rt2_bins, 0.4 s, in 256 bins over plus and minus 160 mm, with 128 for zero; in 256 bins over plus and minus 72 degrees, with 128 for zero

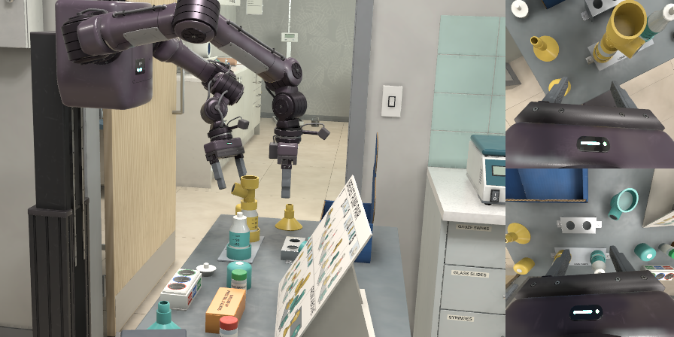R 545 -119 1039, 0 0 -100, 11 -99 0, 75. L 374 70 998, 33 -22 -92, -50 -86 2, 82. Base. Camera 750 -1809 1471, -16 96 -22, 98 18 3

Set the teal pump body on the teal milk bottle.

0 164 93 115 128 128 200 81 126 130 132 132 132 132 65 128 128 128
